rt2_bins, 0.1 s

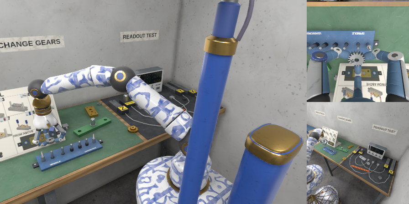R 545 355 98, 0 -1 -100, 50 87 -1, 32, tips 0 -28 133, 21 12 130, -17 10 132. Base. Camera -292 498 704, 68 -58 -45, -62 -78 7

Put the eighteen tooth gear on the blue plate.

0 129 128 120 127 128 128 225 128 128 128 128 128 128 128 128 128 128 128 128
